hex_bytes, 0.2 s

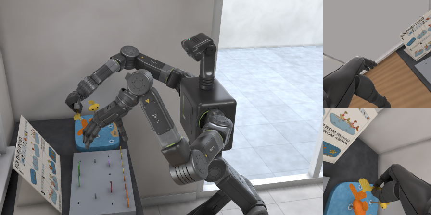R -393 849 1588, 12 90 41, -96 0 28, 0, tips 15 39 124, 17 52 126, 6 45 63, -10 41 57, -22 41 51. L -154 607 954, 0 100 0, 98 0 20, 96, tips 15 12 123, 21 -106 124, 4 -106 125, -13 -107 122, -28 -104 102. Base. Camera 1089, 1 46 89, 100 -3 0

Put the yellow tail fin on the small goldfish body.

6159318C58A4676930FFF8008008008008008008008008007FB8107F6800800800800800800800800800000800800800800800800800800800800800800800800800800800800
